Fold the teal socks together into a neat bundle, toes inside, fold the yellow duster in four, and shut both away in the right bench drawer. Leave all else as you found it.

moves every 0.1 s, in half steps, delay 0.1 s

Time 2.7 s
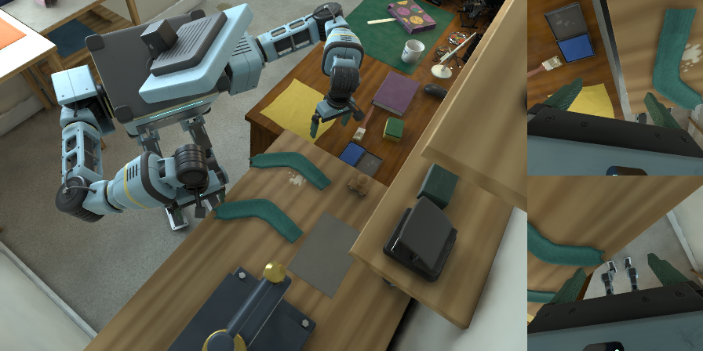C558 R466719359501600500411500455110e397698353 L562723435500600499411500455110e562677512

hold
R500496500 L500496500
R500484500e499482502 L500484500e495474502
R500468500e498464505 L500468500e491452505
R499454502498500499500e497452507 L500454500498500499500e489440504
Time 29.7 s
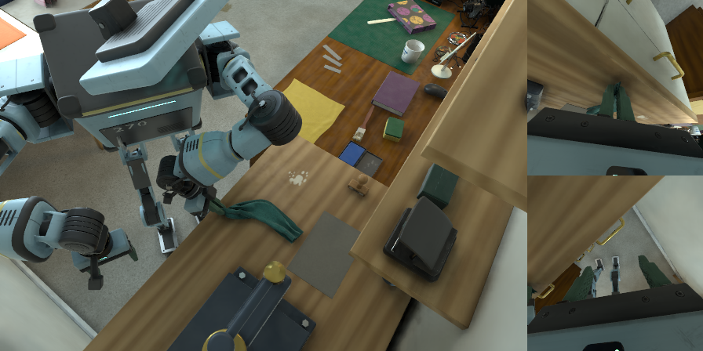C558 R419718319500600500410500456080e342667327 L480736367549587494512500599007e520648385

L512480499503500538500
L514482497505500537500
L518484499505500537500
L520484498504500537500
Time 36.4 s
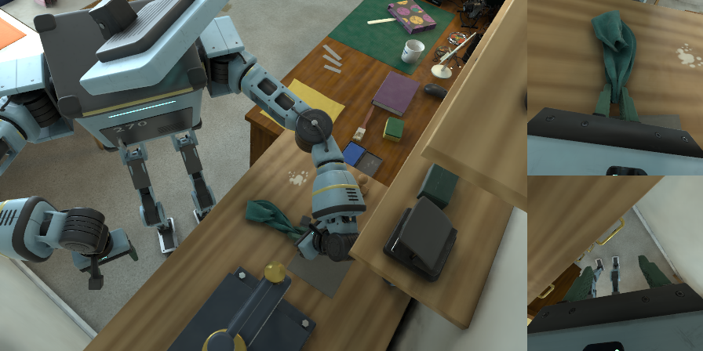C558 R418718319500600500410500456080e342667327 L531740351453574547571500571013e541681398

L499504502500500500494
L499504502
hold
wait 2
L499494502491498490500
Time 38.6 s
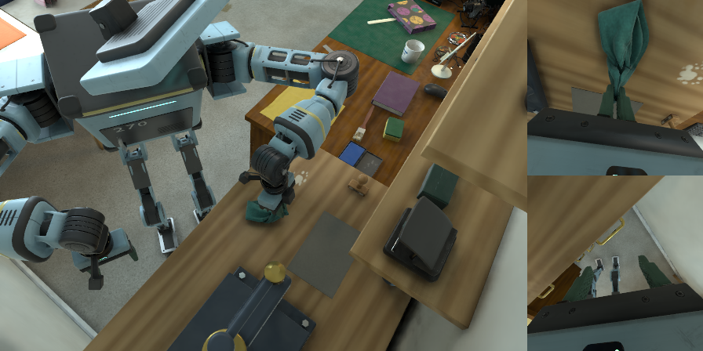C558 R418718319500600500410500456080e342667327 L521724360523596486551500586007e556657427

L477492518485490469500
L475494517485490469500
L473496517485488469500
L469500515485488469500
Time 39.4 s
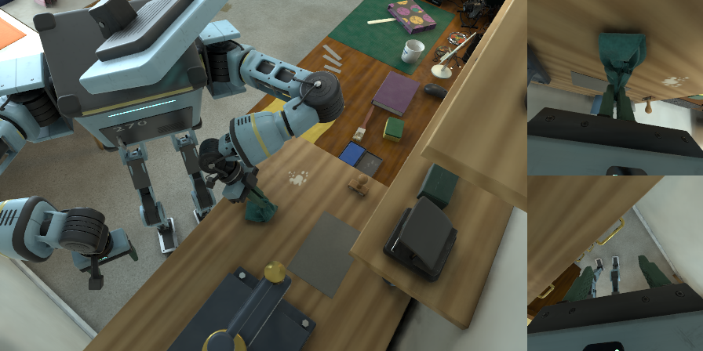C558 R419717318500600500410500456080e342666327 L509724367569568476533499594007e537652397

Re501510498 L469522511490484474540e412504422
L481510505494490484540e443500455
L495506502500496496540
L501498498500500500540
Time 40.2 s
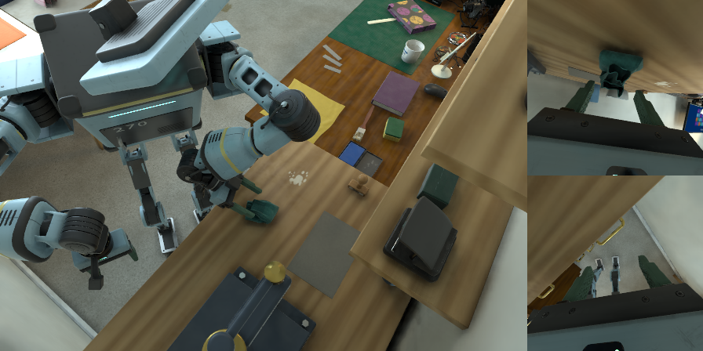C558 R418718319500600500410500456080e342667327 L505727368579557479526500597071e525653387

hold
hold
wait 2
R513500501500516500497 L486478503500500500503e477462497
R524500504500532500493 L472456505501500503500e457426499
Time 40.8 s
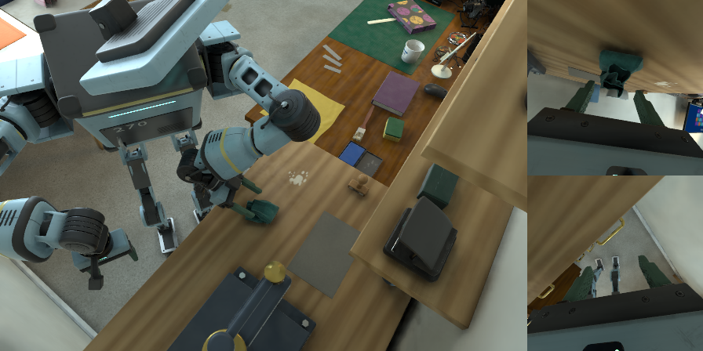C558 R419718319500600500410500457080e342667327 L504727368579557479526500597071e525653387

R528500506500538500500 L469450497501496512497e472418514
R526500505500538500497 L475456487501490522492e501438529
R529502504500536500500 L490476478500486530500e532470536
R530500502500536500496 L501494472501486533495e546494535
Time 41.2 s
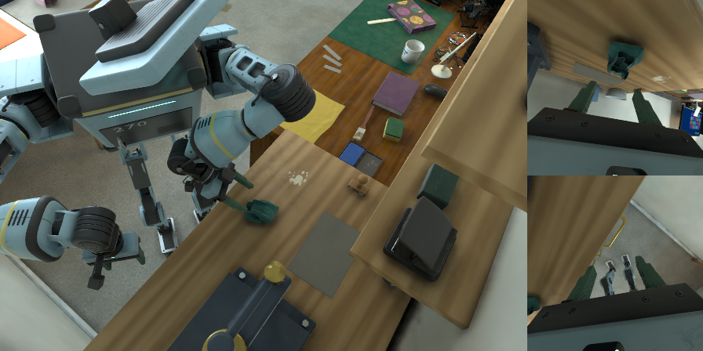C558 R424718320500600500401500484070e347667326 L498717367573566483521502598066e519638389

R531500505500538500500 L507504470503488532500
R528500506500538500497 L507504468502488531495
R526500505500536500500 L505504469501486533500
R527500503500536500497 L505504469501486533495
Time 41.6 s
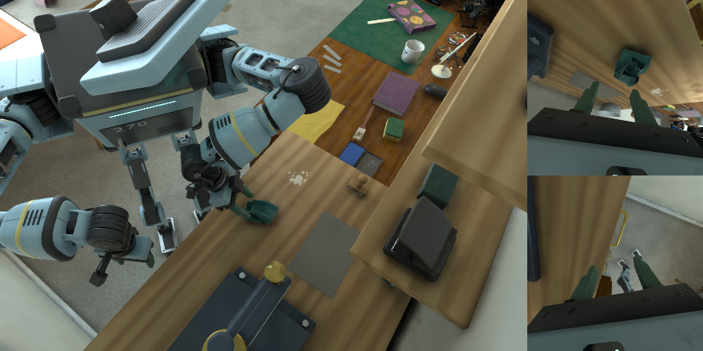C558 R432718321500600500401500516063e355667325 L499717359553584491509505599056e532640398

R529500504500538500500 L505504469502486531500
R528500506498538499496 L505504469502486531495
R529500504498538499500 L505502469501486533500
R527500503500536500497 L505502469499488532496
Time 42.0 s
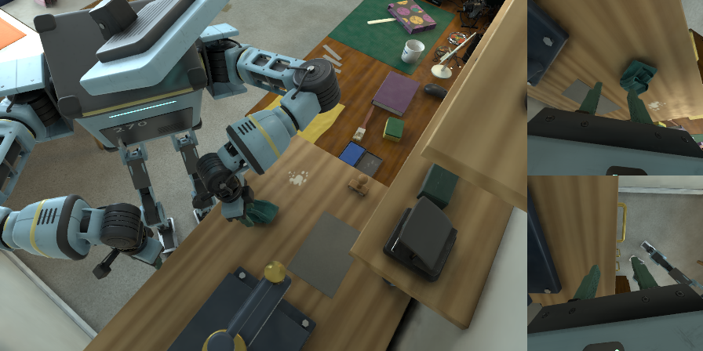C558 R438718322500600500410501544056e361666325 L500718353532595497497504600046e539645402

R528500506500536500500 L503502469499488532500
R529500504500536500496 L503502469502486531494e519522512
R529500504500536500500 L503500469502486531500e515518511
R527500503500538500497 L502500470500488530500
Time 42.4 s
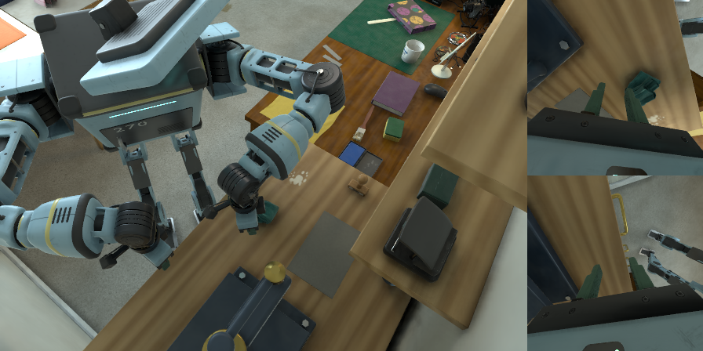C558 R444718323500600500425500567049e367666325 L501718346508600500486502599036e543650405

R526500505500538500500 L501500483500492520500
R526500505500536500497
R527500503500536500500e531488505 L500500500
R529500504500536500496e526492505
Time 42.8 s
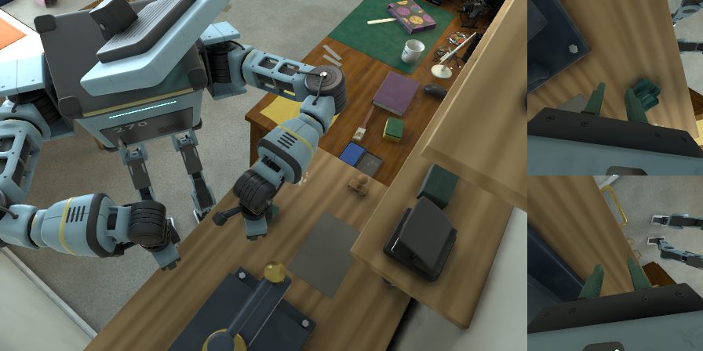C558 R450718324500600500447500585043e373665326 L501718343500600500483500598036e544652406

R529500504498538499500e531496505
R528502506500538500497 L500500500
R529498504500536500500
R526500505500534500500
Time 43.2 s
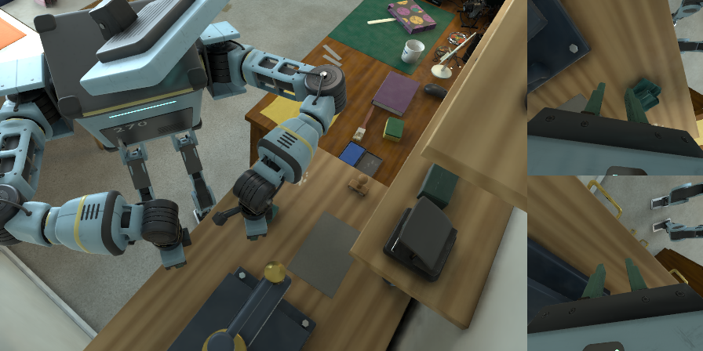C558 R456718324500600500473500596036e379665327 L501718343500600500483500598036e544652406

R516500503498522499500
hold
R500500500500500500500
hold
B499500501
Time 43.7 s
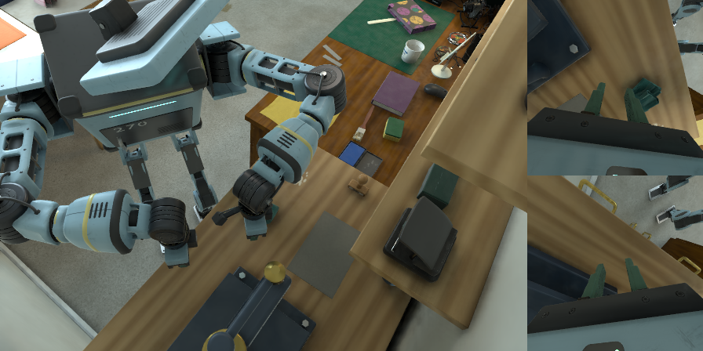C558 R458718325500600500483500599036e381665327 L501718343500600500483500598036e544652406

B493504508
B483510520
B471516533
B459521545
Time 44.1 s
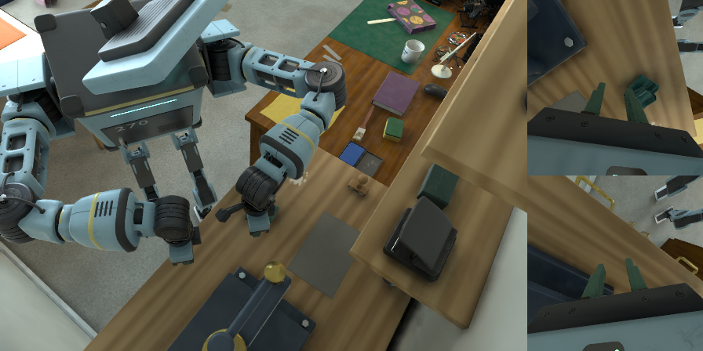C558 R462718329500600501480499598036e385665330 L504718348500600500480500598036e546652413

B451525554
B447527559
B446527560
B449525557
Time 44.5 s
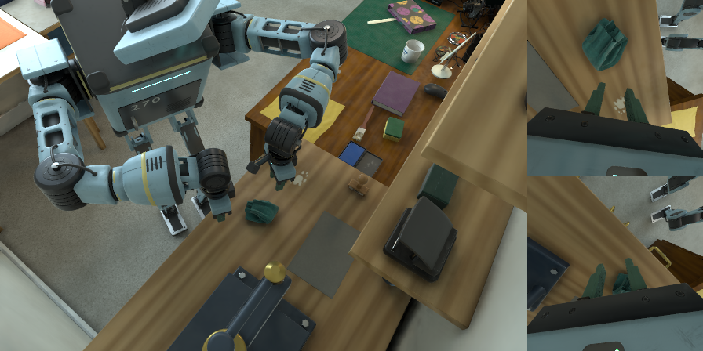C558 R484718366500600500463500593036e410665356 L522718393500600500463500593036e551652469

B454523552
R497500497 B463519542
B474513530
B486507516
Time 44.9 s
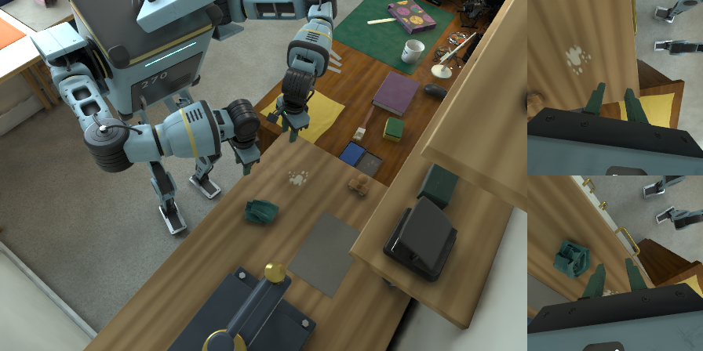C558 R496717399500600500450500586036e424665375 L529717431500600499450501586036e548652506

B496503506
B499505507
B496512515
B492519523
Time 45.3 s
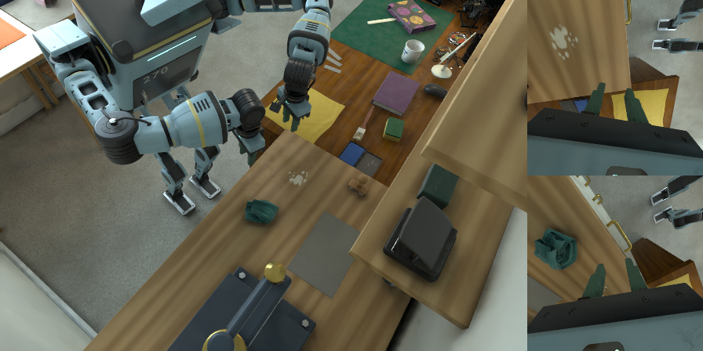C558 R499718403500600500447500585036e428665378 L531718436500600500447500585036e549652513

B488524530
B486528536
B485531541
B484533544
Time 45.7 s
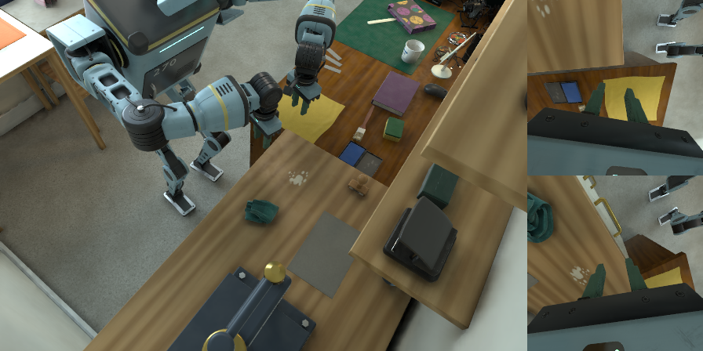C558 R512718424500600500439500579036e445665393 L541718460500600500439500579036e551652540

B483534545
B483534545
B484533543
B486530540
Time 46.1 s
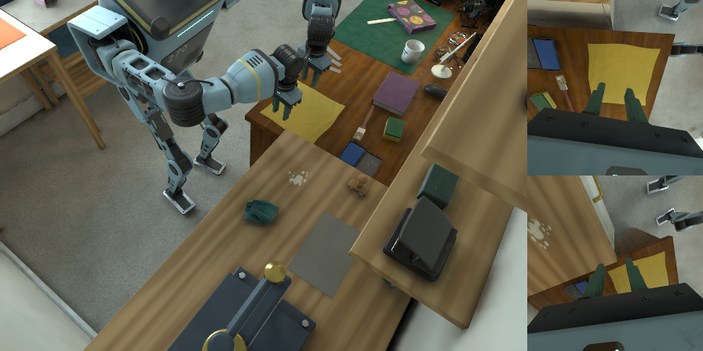C558 R527718454500600500429500570036e465665414 L551718494500600500429500570036e549652574

B487527535
B489522529
B492517522
B495511515
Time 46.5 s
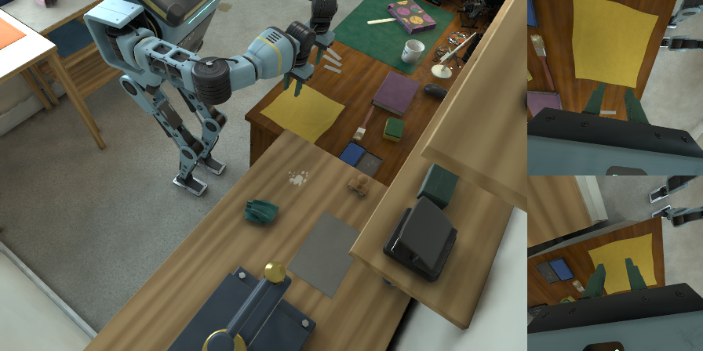C558 R535718477500600500422500563036e476665429 L555718519500600499422500563036e546652596

B498505507
hold
hold
hold
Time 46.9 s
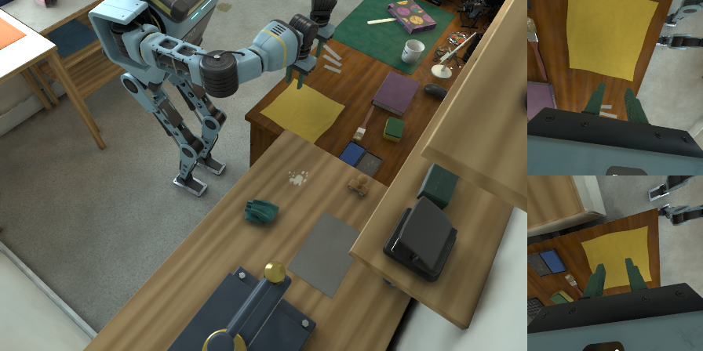C558 R536718481500600500421500561036e478665431 L555718524500600500421500561036e545652599

hold
hold
hold
hold
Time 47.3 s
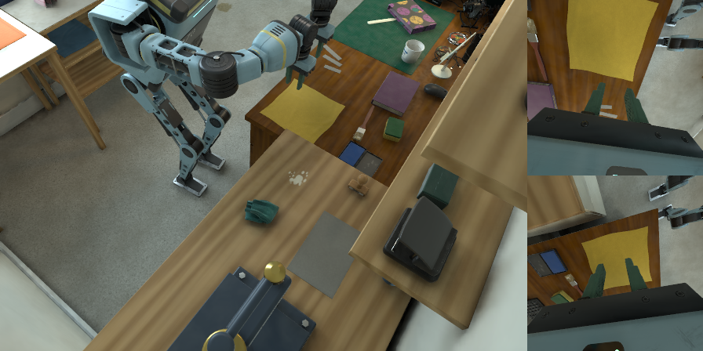C558 R536718481500600500421500561036e478665431 L555718524500600500421500561036e545652599

R500524500 L507524499
R502550501 L513550499
R502574501 L520572500
R504586502 L525584498e507536488
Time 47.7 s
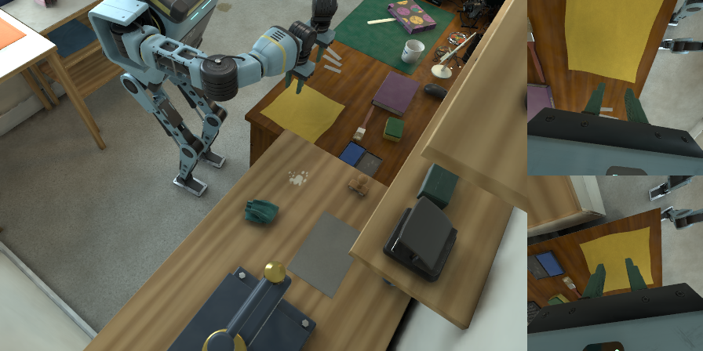C558 R537727481500600500421500561036e478670431 L558727523500600500421500561036e547657598

R502592501 L527592499
R502592501500502500500 L527592499
R502592501 L526592500501500498500
R503590503 L525590498e503546477
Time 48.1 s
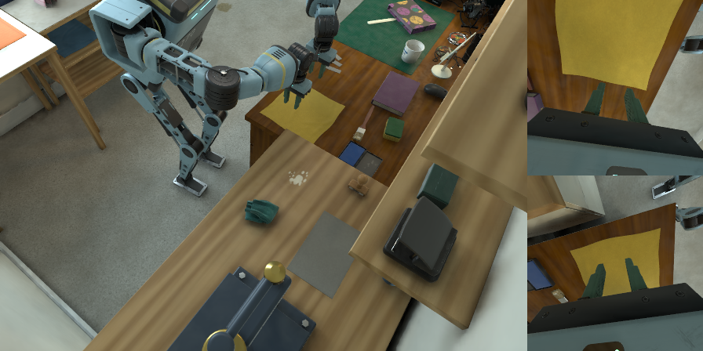C558 R537745482499600500422499562036e479678433 L563745523500600500421500561036e548665595

R504592502 L525590498e501548477
R502590501 L525588498e500550474
R500576500 L517576501e498542480
R501558503 L509560500
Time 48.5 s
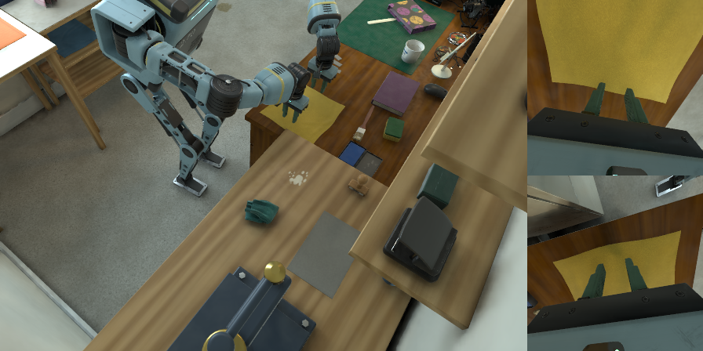C558 R538766482499600500422499562036e479691437 L569766522500600500421500561036e548678588

R502540501 L504538500
R500526500 L500526500
R498510499 L500510500
R498508499
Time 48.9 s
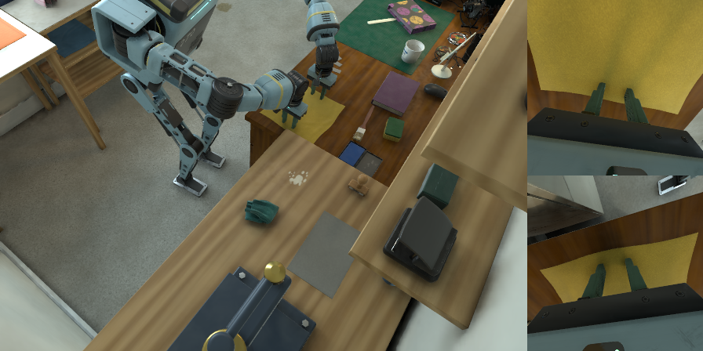C558 R538772482500600500422500562036e479694438 L570771522500600500421501561036e548681587

hold
hold
R500506500500500500490 L498504499502500501490
R499504502500500500490 L498504499502500501490
R499504502500500500490 L498504499500500500490
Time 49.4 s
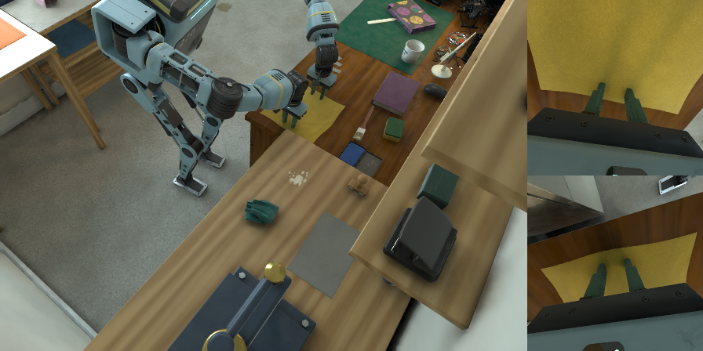C558 R538772482500600500422500562027e479694438 L569771522501600500421500561036e548681587

R501504503500500500490 L498504499
R502504501499500502490 L497504497
R502504501499500502492 L497504497499500502490
R501504503500500500494 L498504499499500502490
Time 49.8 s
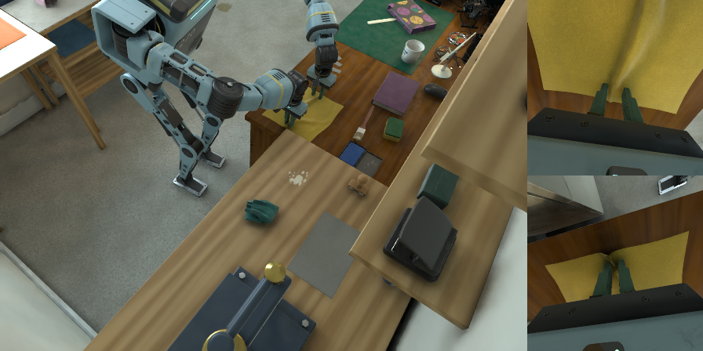C558 R538772483500600500422500562008e480694439 L569771521500600500421501561024e548681586

R501504503 L498502499502500501490
R502502501 L498502499502500501492
R503502503 L498502499500500500493
hold
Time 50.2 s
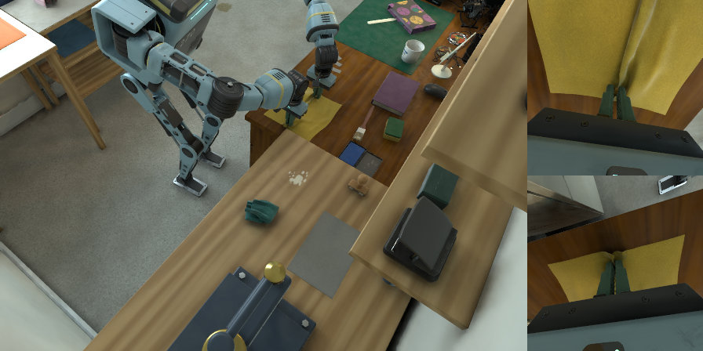C558 R539772483500600500422500562005e480694439 L569771521500600500421500561008e548681586

R502502501500500500495
R500502500
hold
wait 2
R499480497 L500480500
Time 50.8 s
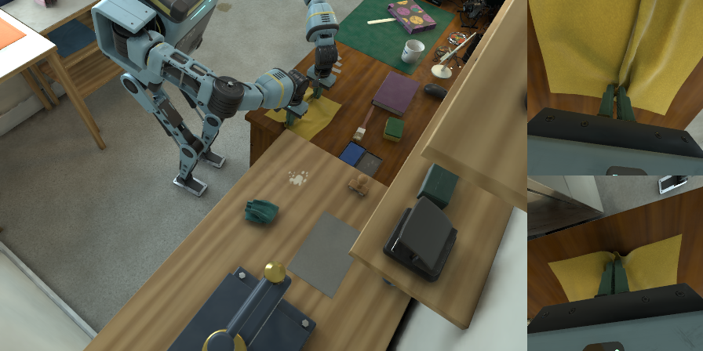C558 R539772483500600500422500562003e480694440 L569771521500600500421501561008e548681586

R499456497 L502456501
R502434496 L504434500e503460512
R499426497 L504426502500500500495e503454512
R500422496 L504422500
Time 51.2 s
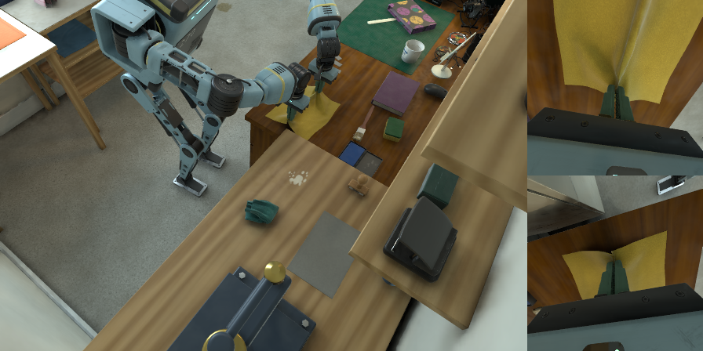C558 R539759483501600500422501562003e480687436 L569758521501600500421501561003e548674589

R500422496 L504422502
R502422496 L504422500
R500424496 L504424500
R500434496 L504432500e497466507
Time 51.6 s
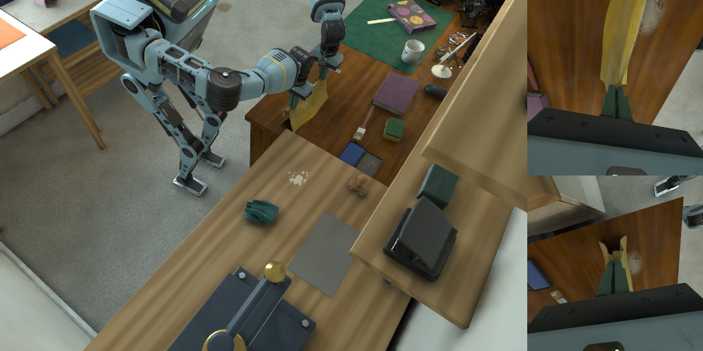C558 R539744482501600500422501562003e480680434 L570744521501600500421501561003e548668592

R500450496 L504450502e497468503
R498494499 L501494503
R496536500498502499500 L498538505499500497500
R485558509492502492500 L487560514495500491500
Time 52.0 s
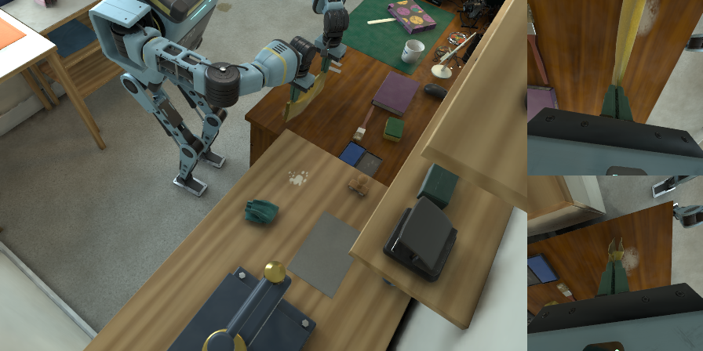C558 R538739482501600500422501562003e479677433 L570739521501600499421501561003e548664593

R474556519488500484500e497510497 L477558523489500484500
R462552527483500479500 L467552531484500478500
R459548530480500476500 L461548535483500475500
R458546532480500476500 L461546533483500475500
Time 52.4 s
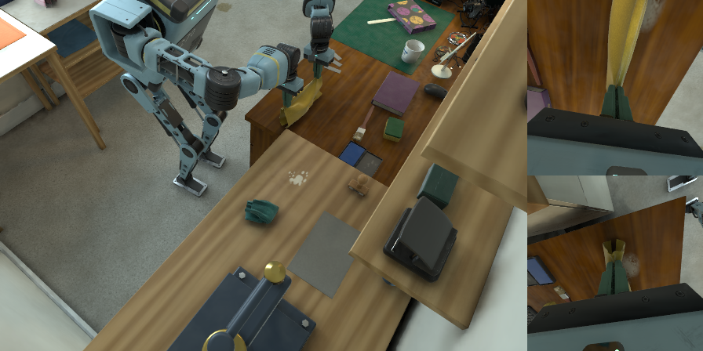C558 R532750487516598488423519561003e479679433 L563750527515598489423519560003e547667604

R461546529481500479500 L464546532482500477500
R465544526481500479500 L466546529482500477500
R465544524481500479500 L466546527484500478500
R465544524483500479500 L468544528485500478500
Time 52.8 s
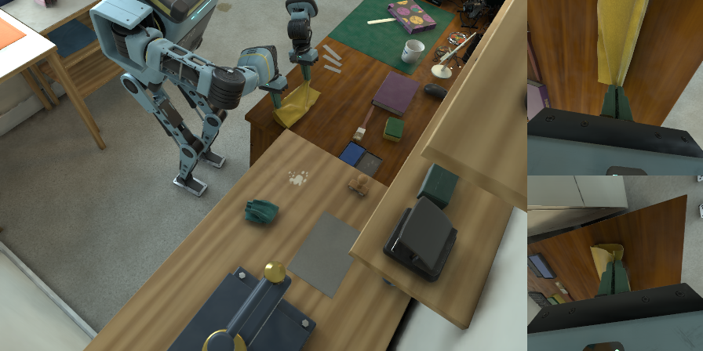C558 R524759493532592475428540557003e482683439 L556759533532592476428540556003e545674614

R468542523484500482500 L468544528485500480500
R468540523484500482500 L471540527485500480500
R471536520486500483522 L475536522486500481521
R482522512491500490500 L484522512492500488500e492524514
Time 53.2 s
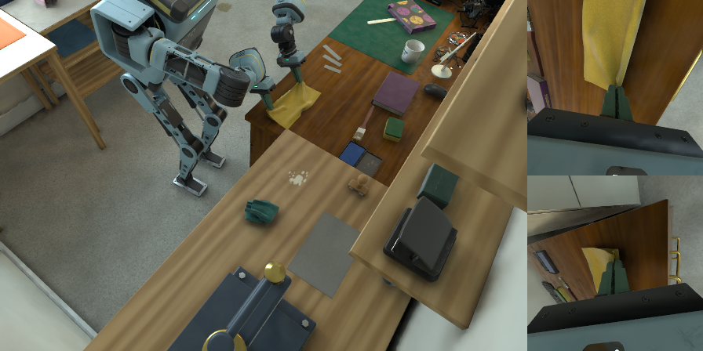C558 R518768498544583466435556552008e485690447 L550767538544583466434556551009e541685622

R494508504
hold
hold
L499502502
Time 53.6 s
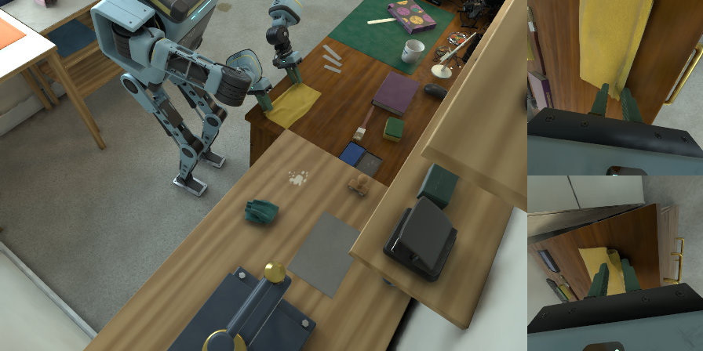C558 R517768498545582465436557551025e485691449 L549768538546582465435557550024e541685622

hold
hold
hold
R493474506 L491474505
R487444510498498499504 L485446509499498502506
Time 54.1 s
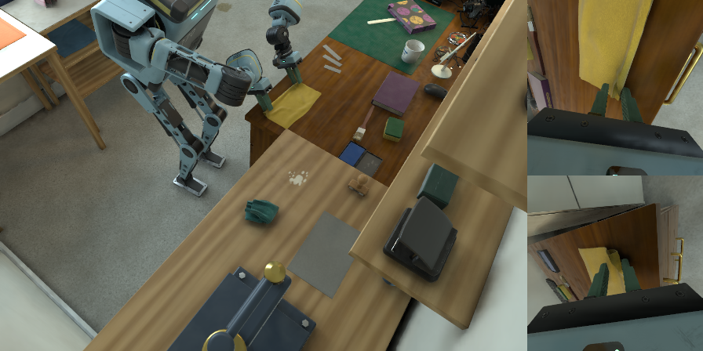C558 R517769498545582465436557551025e485691449 L549768538546582465435557550024e541685622

R492428499500488496500 L486434503498488505500
R504426480499478493500 L490440493498478510506
R517438466500470491500 L497456481499470513500e515478470
R525454458500466489505 L500474474498466514505e520484454
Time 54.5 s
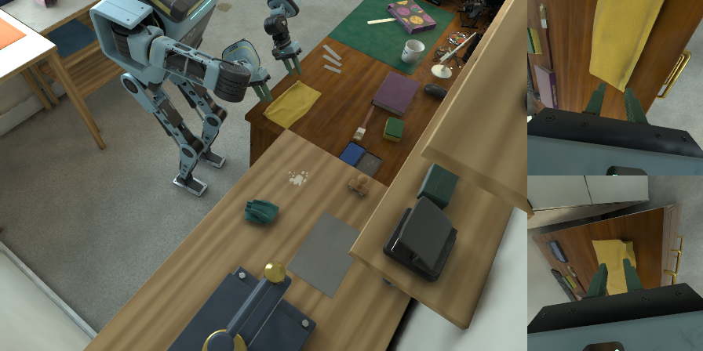C558 R517752497552580470433560543029e483678440 L546754539545584469427554542034e542679622

R526462455500466489500 L503484473498466514500
R526460455499464488503e458444436 L502484475498466514504
R526460457499464488500 L500484476498466514500
R526460457500466489503 L498482475498468514505
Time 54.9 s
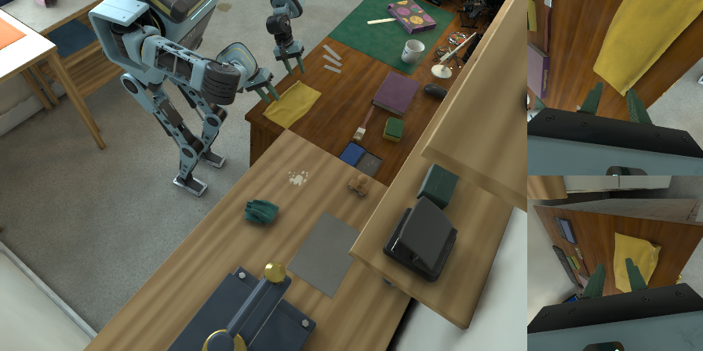C558 R522744487565575485429566524037e474667426 L546750533542588479413546520043e545678613

R526460457500466489500 L498482475498468514500
R524462456498464490503 L500484476498466514504
R523462458499464488500e426484439 L499484478498466514500e507492464
R525462458500466489500e420506439 L496484479497466516505e506490467
